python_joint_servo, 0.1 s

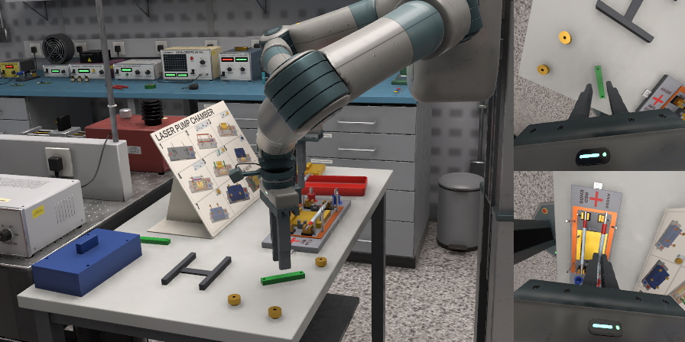R joints 75 18 -103 123 -112 84 30, 402 -18 113, 0 -1 -100, 98 -22 0, 8. L joints 75 58 -115 127 -121 67 102, 405 300 51, 0 0 -100, 41 -91 0, 34. Torso joints 875. Base. Camera 223 1533 633, 17 -94 -29, -99 -16 -5
right.servo_j([1.306, 0.320, -1.799, 2.149, -1.954, 1.464, 0.528])
right.gripper.move(0.008)
left.servo_j([1.306, 1.015, -2.001, 2.222, -2.119, 1.161, 1.781])
left.gripper.move(0.034)
torso.move(0.875)
base.move(0.000, 0.000, 0.000)

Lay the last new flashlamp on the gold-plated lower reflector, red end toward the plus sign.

right.servo_j([1.247, 0.304, -1.836, 2.092, -2.026, 1.430, 0.512])
right.gripper.move(0.006)
